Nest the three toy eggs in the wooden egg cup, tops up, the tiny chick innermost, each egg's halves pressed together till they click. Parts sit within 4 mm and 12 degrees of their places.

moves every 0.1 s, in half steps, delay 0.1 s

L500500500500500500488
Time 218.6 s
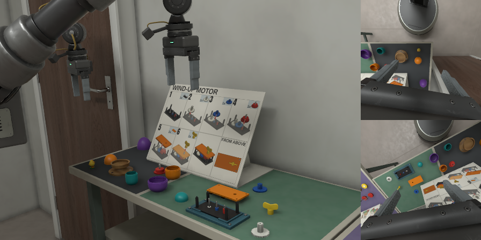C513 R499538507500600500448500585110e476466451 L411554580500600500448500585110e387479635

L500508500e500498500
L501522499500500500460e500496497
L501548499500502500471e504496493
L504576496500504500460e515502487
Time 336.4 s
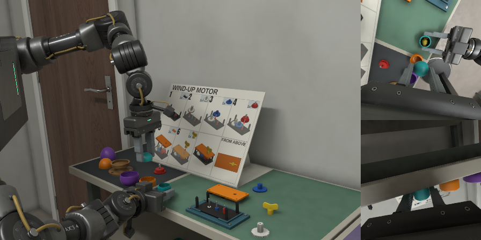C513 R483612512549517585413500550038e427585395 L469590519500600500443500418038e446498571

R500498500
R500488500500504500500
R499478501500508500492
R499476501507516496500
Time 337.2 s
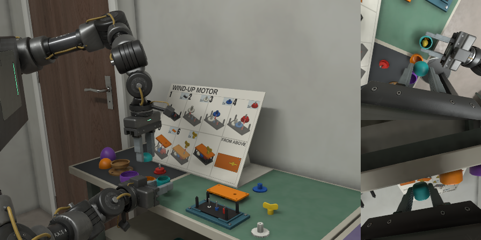C513 R483606512564507576423501564038e421591398 L469590519500600500443500418038e446498571

R500496500461506448500
R501498499437500430500
R500500500424496420500
R500500500419496415500
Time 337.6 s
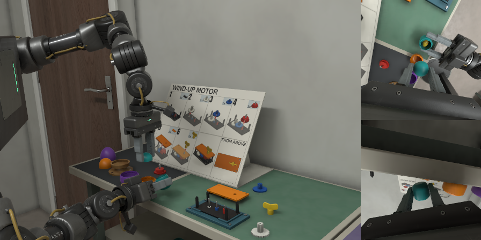C513 R483606512569503572433538563038e419594402 L470590519500600500443500418038e446498571

R500498500419496415500e524488498
R500500500419496415500
R500500500419496415500
R499500501417496413500
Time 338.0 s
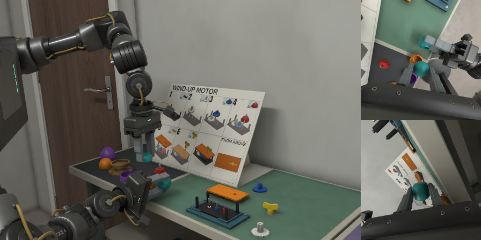C513 R483606511569503572478596516038e423592401 L470590519500600500443500418038e446498571

R499500501417496413500
R499500501419496415500e520486503
R500500500420496416500
R501498501431496427500
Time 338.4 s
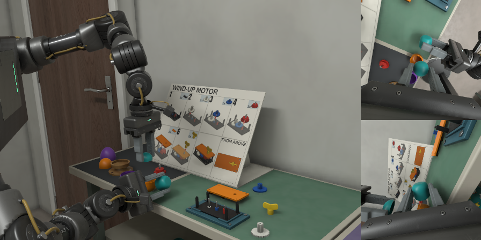C513 R483606512569504572536585462038e426590401 L469590519500600500443500418038e446498571

R500500500446498441500
R500500500467498465500
R499500501490500490500
R500498500517500517500
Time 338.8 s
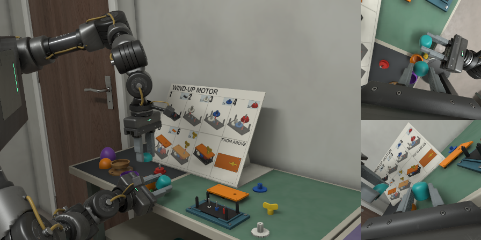C513 R483606512569503572560552440038e428588402 L469590519500600500443500418038e446498571

R500500500537502539500
R500500500551502556500
R499500501560502564500e493506499
R500498500560504562500
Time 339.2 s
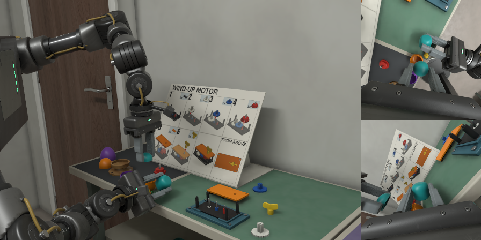C513 R483606512569504572545576453038e427589401 L470590519500600500443500418038e446498571

R500500500554504556500
R499500501551502553500
R500500500551502553500
R500500500554502559500e493504499
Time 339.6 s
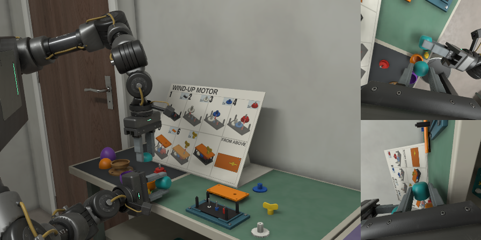C513 R483606512569503572504600492038e425591401 L469590519500600500443500418038e446498571

R500500500561504566500
R500500500570504574500
R500500500576504580500
R499500499580504584500e484506499
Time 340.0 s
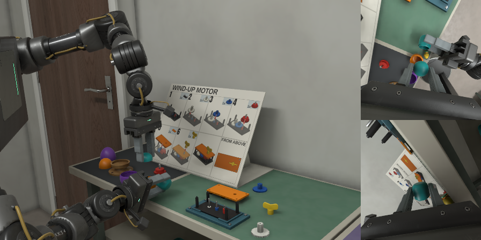C513 R483606512569503572459584535038e422592401 L470590519500600500443500418038e446498571

R499498499581504585500
R500500500579504583500
R499500501570502574500
R500500500547502549500
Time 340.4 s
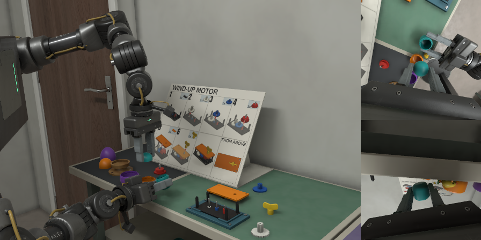C513 R483606512569503572429521567038e419594402 L470590519500600500443500418038e446498571

hold
R500500500504500504500
hold
hold
R503502497496492504500 L493500510500502500500
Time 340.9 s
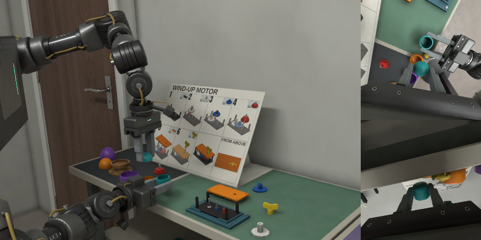C513 R483606512569503572428500569038e417595402 L470590519500600500443500418038e446498571

R507504493490482507500 L483502526
R511508489487474510500 L469504551500504500500
R513512487486472511500 L458506574499508501500
R513518487487478510500 L447506591499510501500
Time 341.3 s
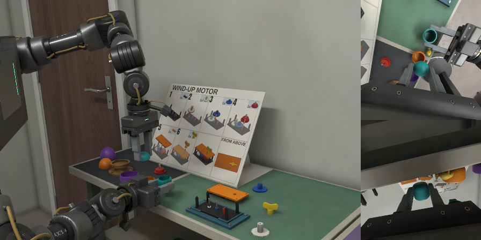C513 R484606511563508577423500564038e422589397 L467591522500600500443500418038e446498577

R510524490492486506500 L440506601500510500500e480490601
R504524493496494501500 L437508604501508501500e474490601
R500520497499498501514 L437508604501508501500
R500512500500500500509 L439508602501510501500
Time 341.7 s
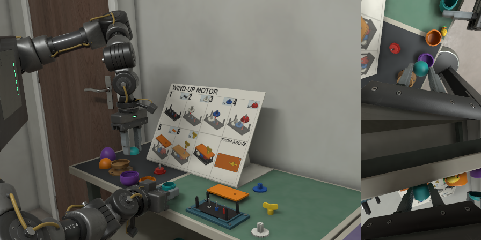C513 R486610508552517584415500553038e427583393 L457592540501600499437500422038e443497597

L439508602500510500500
L439508602500510500500
L437508604501510501500e444502597
L437508604501510501500e436500594
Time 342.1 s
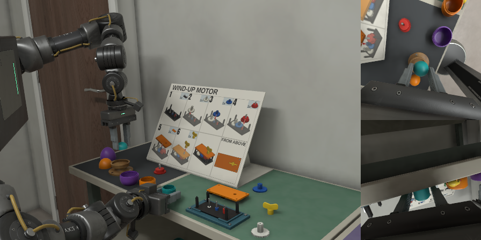C513 R486612508552517584415500553047e426584394 L444594563501600499432500427038e435497618

R499498499 L439508602501510501500
R500486500e508490494 L443506595500508500500
R500470500 L449506587500508500500
R500448503 L462504564
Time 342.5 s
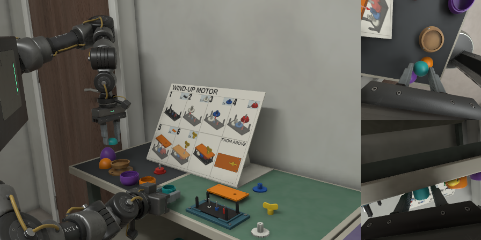C513 R486612508552517584415500553047e427583393 L432596584500600499427500432038e421498637

R496434504499500501505 L475504540501504501500
R493444510493498504500 L489500517
R490466516486494509500 L497500506
R487484519476490513500
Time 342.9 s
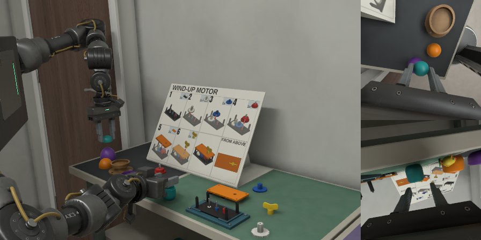C513 R485601509551519584415500552051e430579391 L426596593500600500425500434038e411500646

R485492519470488516504
R483496517466486517500
R483498517465486519505
R482498516463486517500
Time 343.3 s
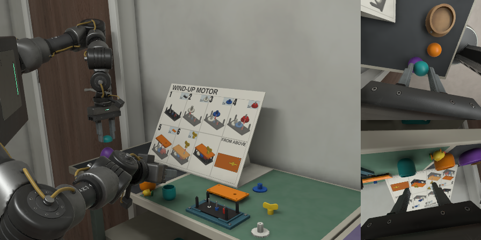C513 R483599513542539582411500546056e440570393 L426596593500600500425500434038e411500646

R482500516463486517500
R482500516462486516500
R483498517462486516504e576422574
R482498516461486515500e571420581
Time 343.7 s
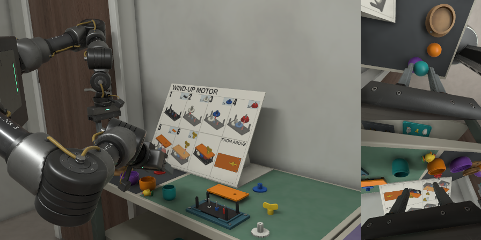C513 R479598516529562573407500537061e455558402 L426596593500600500425500434038e411500646

R482498516462484513500
R482498513461484512500
R482496513461486512500
R482496513459486510500e539426600
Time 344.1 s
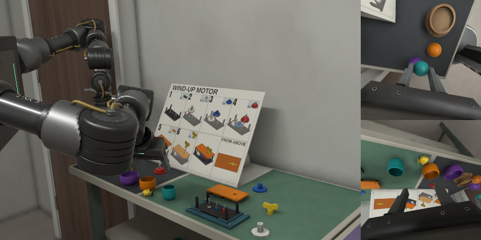C513 R476598519517581557404500528065e467544418 L426596593500600500425500434038e411500646

R482494513460486509500e532410602
R482494513460486509500e524398604
R483494511460488509500e512398607 Le499502501
R483494511460488506500e501402610
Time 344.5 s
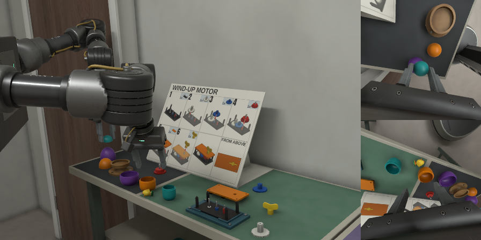C513 R472597521507594534402500518065e474527438 L426596593500600500425500434038e411500646

R485492510462486505500e490410613
R485492510463486503500e483426606
R489492509469490503500e477440595
R493494504480494503500e482462561
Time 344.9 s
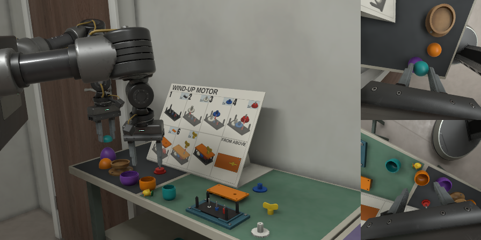C513 R470596523502599512401500511065e473510459 L426596593500600500425500434038e411500646

R499496501
hold
L500500497
hold
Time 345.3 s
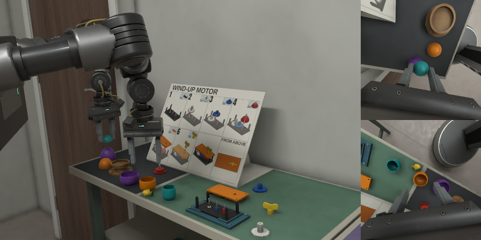C513 R469595524500600500400500507065e470505467 L426596594500600500425500434038e411501646

R499504501
R497514500e499500504
R500530497e499504507
R500546497e500514508
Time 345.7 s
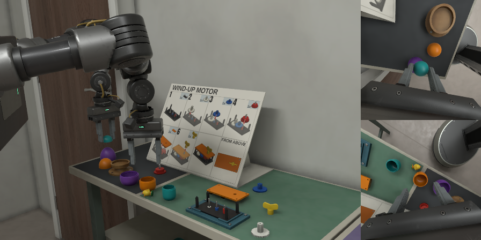C513 R469596524500600500400500507065e470505467 L426596593500600500425500434038e411501646

R500554497
R499552499
R501542499
R500530500
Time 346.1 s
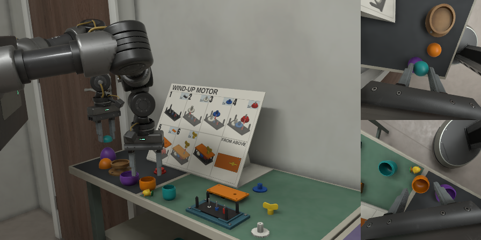C513 R469605524500600500400500507065e471510469 L426596593500600500425500434038e411501646

R500518500
hold
R500502500499500499500
hold
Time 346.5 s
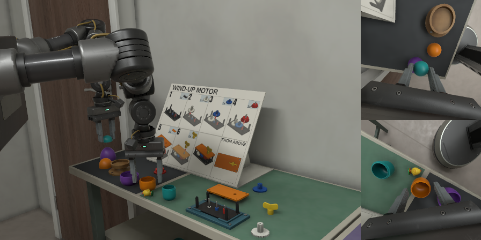C513 R469610524500600500400500507065e471513469 L426596593500600500425500434038e411501646

R499500499500500500478
hold
hold
hold
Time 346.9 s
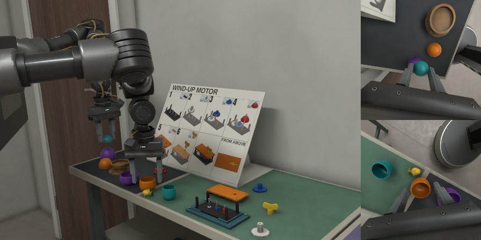C513 R469610524500600500400500507065e471513469 L426596593500600500425500434038e411501646

hold
hold
R503494503
R506488506
R517482517
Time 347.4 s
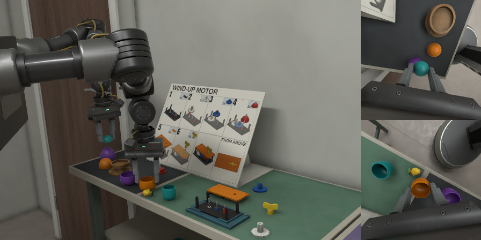C513 R468610524500600500400500507048e471513469 L426596593500600500425500434038e411501646

R533482532
R547486546
R553494555
R550502552
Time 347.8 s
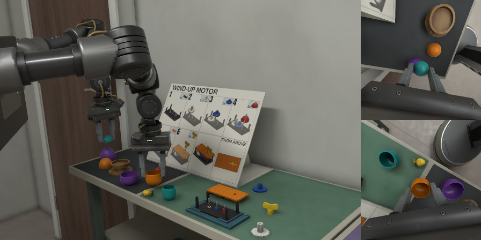C513 R474607529499600500400499507048e469511474 L426596593500600500425500434038e411501646

R537508539
R524512524
R511516511
R506516503501500499515
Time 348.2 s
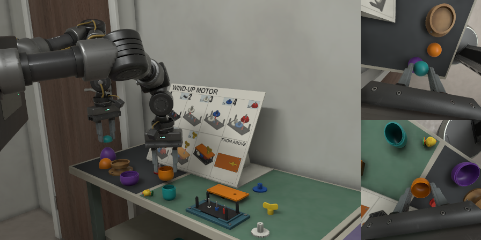C513 R482608537499600500400499507048e466514484 L426596593500600500425500434038e411501646

R500510500501500499512
hold
hold
R500492500
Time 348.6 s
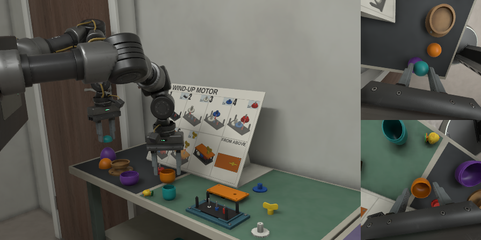C513 R483610538500600500400500507060e466515484 L426596593500600500425500434038e411501646

R500480500
R497468497500500500496e497468500
R493460493499498501500e501464490
R489464486494490500500e499468496
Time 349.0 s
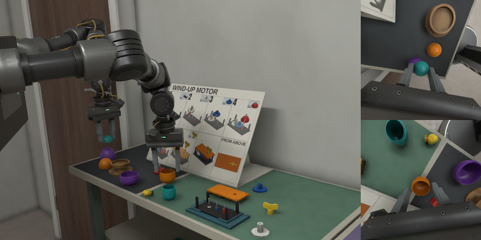C513 R483607538500600500400500507056e466512484 L426596593500600500425500434038e411501646

R487476479489478500500
R486490478484470499495
R484498476483466497500
R484500476483464497496
